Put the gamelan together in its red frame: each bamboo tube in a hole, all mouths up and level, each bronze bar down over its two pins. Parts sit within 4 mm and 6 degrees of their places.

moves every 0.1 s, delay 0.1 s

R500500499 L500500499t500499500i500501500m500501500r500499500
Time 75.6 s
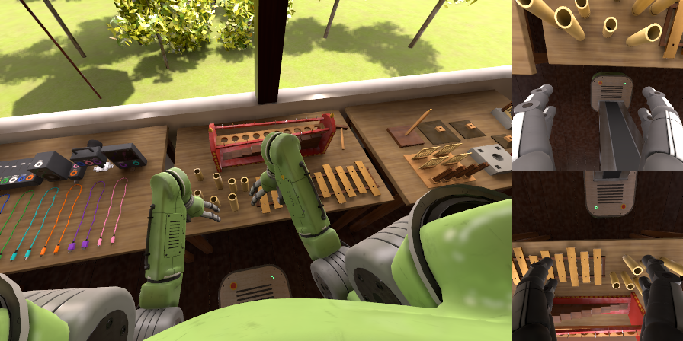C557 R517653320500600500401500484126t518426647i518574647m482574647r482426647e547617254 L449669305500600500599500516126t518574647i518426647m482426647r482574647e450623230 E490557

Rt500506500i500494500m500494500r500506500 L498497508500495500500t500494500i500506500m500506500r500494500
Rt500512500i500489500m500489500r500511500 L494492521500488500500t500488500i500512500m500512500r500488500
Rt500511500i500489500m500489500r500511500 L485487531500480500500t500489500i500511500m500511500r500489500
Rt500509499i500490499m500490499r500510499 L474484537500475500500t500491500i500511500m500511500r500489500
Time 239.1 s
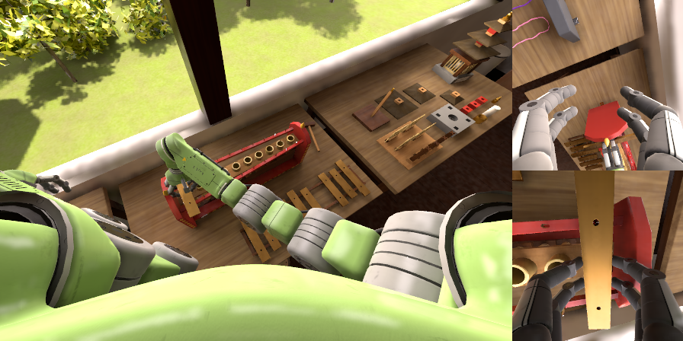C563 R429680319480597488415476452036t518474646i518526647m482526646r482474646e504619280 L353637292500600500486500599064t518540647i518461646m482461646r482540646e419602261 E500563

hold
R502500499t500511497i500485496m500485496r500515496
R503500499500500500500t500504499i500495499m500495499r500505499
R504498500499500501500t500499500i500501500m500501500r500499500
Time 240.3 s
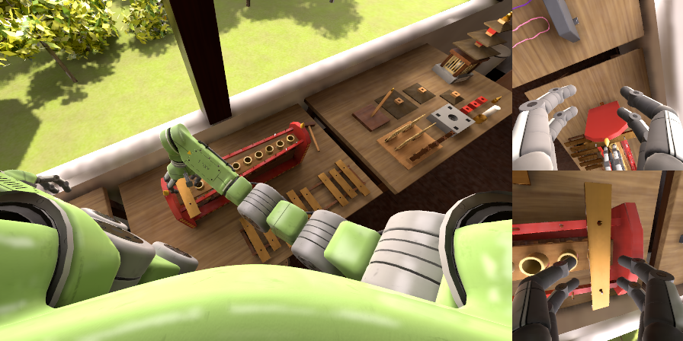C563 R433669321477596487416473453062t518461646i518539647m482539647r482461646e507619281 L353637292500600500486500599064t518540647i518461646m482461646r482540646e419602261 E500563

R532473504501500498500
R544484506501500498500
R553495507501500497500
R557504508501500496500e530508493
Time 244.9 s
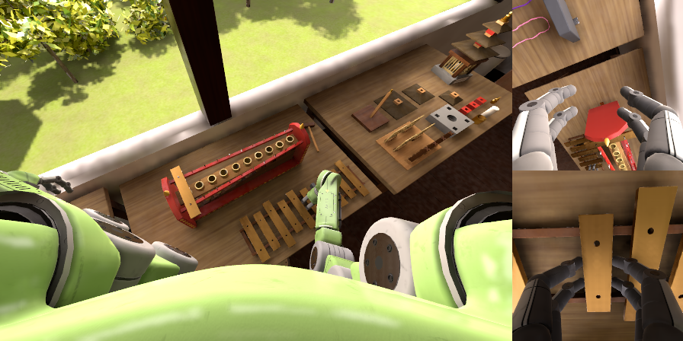C563 R573730318501600500413500451036t518474646i518526646m482526646r482474646e552643249 L352638292500600500486500599064t518540647i518461646m482461646r482540646e418603262 E500563

Ri500480494
R500499499
R500492499t500513496r500519494
R501484500m500480494
R501477501
R501474499
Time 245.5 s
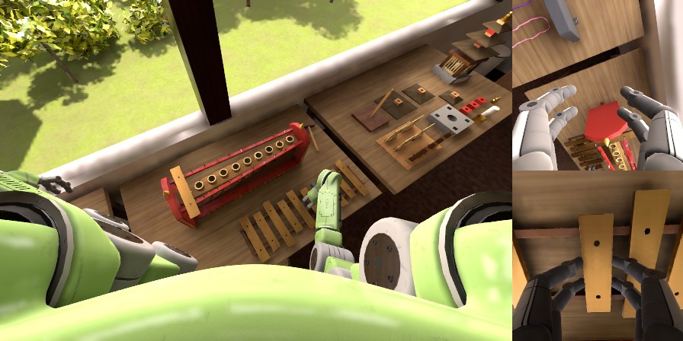C563 R573726318501600500413500451036t518474646i518526646m482526646r482474646e552642247 L352638292500600500486500599064t518540647i518461646m482461646r482540646e417603262 E500563

R500482499
hold
hold
R501498500
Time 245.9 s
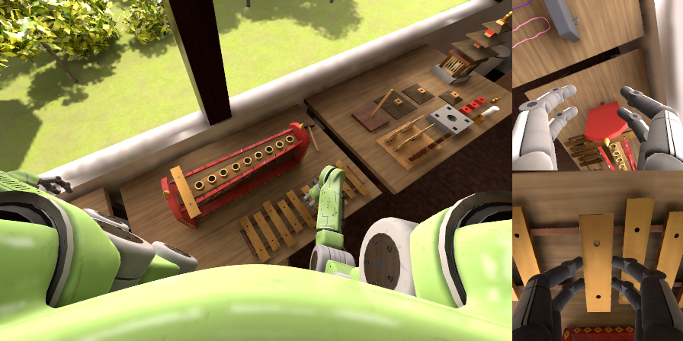C563 R573720318501600500413500451036t518474646i518526646m482526646r482474646e552642246 L352638292500600500486500599064t518540647i518461646m482461646r482540646e418603262 E500563

R500496501
R498484506
R495471512501500499500
R492461517502500498500
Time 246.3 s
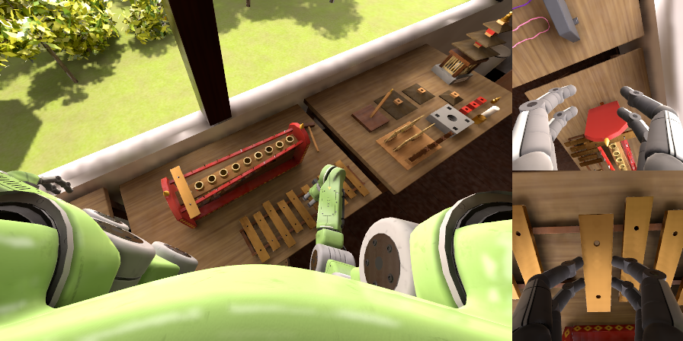C563 R572716320501600500413501451036t518474646i518526646m482526646r482474646e552641247 L352638292500600500486500599064t518540647i518461646m482461646r482540646e417603262 E500563

R490456521501500498500
R489454525501500498500
R488454527501500498500
R488456528501500498500
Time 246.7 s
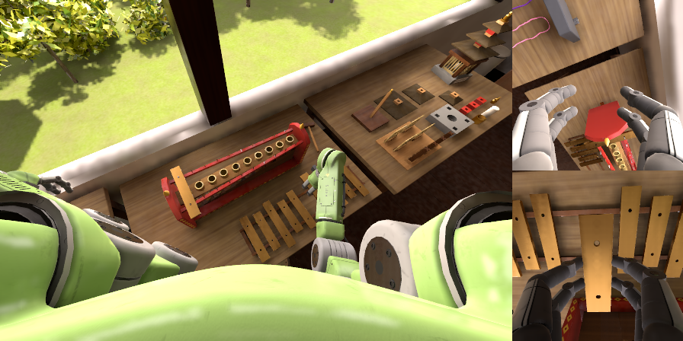C563 R568698330504600502413505451036t518474646i518526646m482526646r482474646e552637254 L352638292500600500486500599064t518540647i518461646m482461646r482540646e418603262 E500563

R487458530502500497500
R486460532502500497500
R485462533502500497500
R484465536502500497500
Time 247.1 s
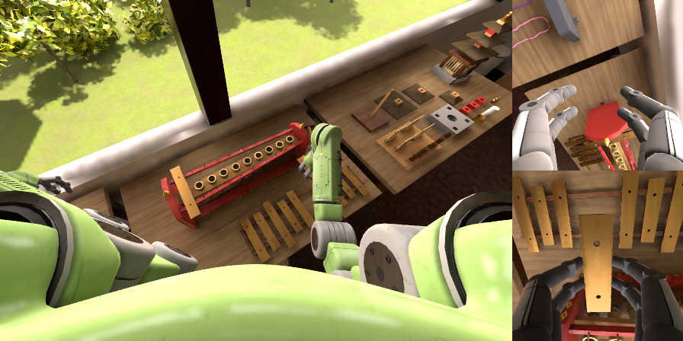C563 R562680344509599504413510452036t518474646i518526646m482526646r482474646e552632267 L352638292500600500486500599064t518540647i518461646m482461646r482540646e418603262 E500563

R482469538502500497500
R481473540503500497500
R481476541503500497500
R481479542503500496500
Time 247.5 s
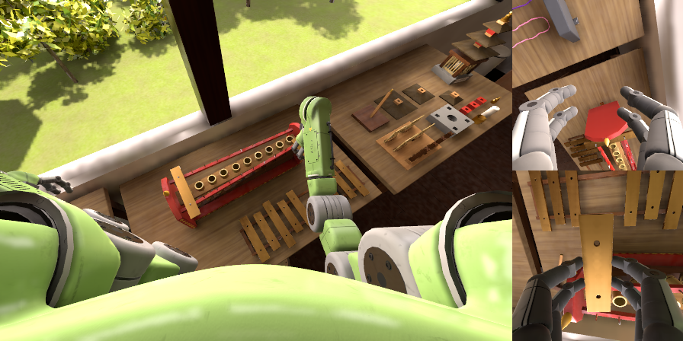C563 R555668362514599507414516452036t518474646i518526646m482526646r482474646e549624284 L352638292500600500486500599064t518540647i518461646m482461646r482540646e418603261 E500563

R481483543503500496500
R482492540503500497500
R485502534503500497500
R491516521503499498500
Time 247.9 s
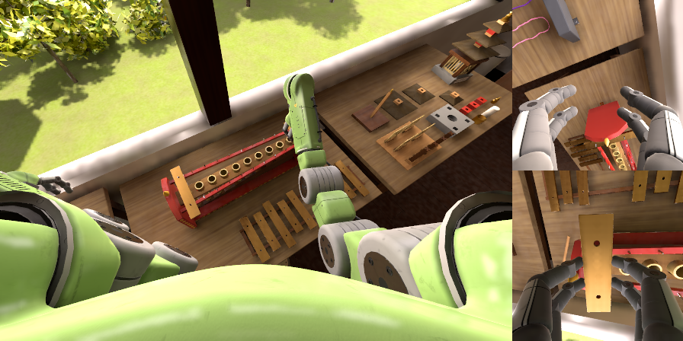C563 R547664380520597510415522453036t518474646i518526646m482526646r482474646e543616300 L352638292500600500486500599064t518540647i518461646m482461646r482540646e418603261 E500563

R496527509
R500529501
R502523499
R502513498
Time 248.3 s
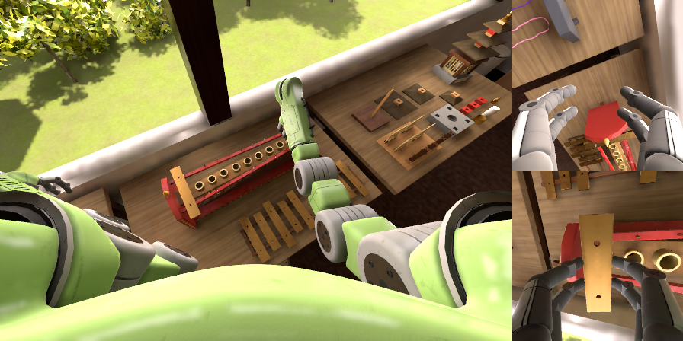C563 R545675385521597511415524452036t518474646i518526646m482526646r482474646e543618301 L352638291500600500486500599064t518540647i518461646m482461646r482540646e418603261 E500563

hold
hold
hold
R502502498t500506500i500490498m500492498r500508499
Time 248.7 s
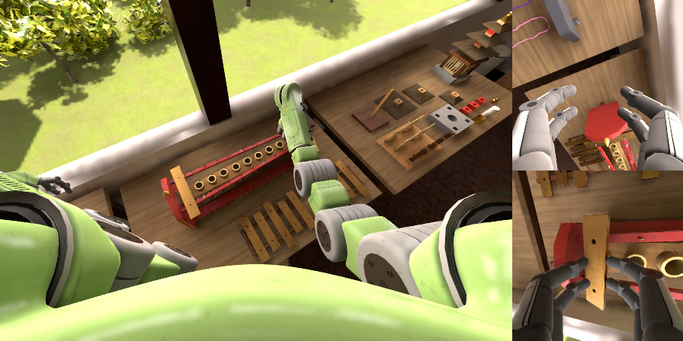C563 R545676385521597512415524453011t518485642i518513642m482511641r482489641e543619301 L352638292500600500486500599064t518540647i518461646m482461646r482540646e418603261 E500563

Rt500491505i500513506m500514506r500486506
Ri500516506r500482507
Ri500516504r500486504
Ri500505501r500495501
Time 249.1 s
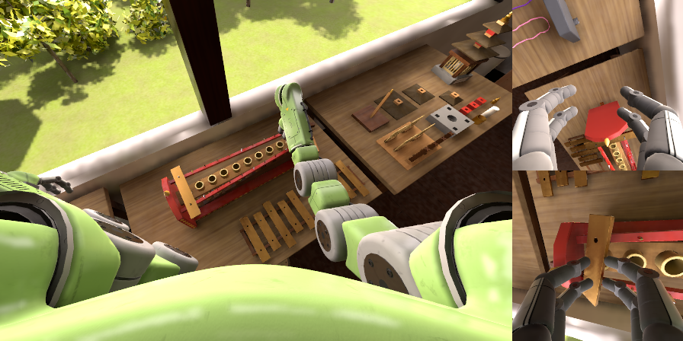C563 R545677385521597512415524453029t518479647i518524647m482520646r482478647e543619301 L353638292500600500486500599064t518540647i518461646m482461646r482540646e418603261 E500563

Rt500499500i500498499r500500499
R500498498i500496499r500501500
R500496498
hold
